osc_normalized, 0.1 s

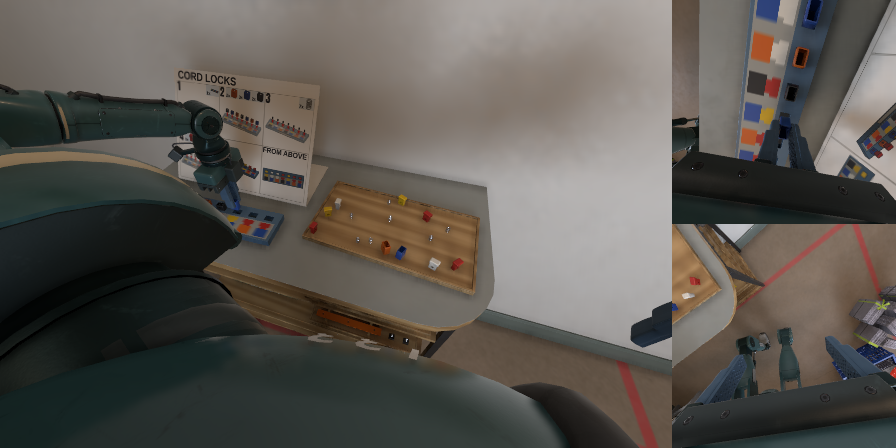R 343 -176 1032, 0 0 -100, 0 -100 0, 110. L 301 559 830, 0 -1 -100, 91 40 0, 14. Base. Head 40 48. Camera 90 50 1281, 52 43 -74, 64 -77 0

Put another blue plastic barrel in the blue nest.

[0.000, 0.000, 0.000, 0.000, 0.000, 0.000, -1.00, 0.000, 0.000, -0.007, 0.000, 0.000, 0.000, 0.99, 0.000, 0.000, 0.000, 0.000, 0.000]
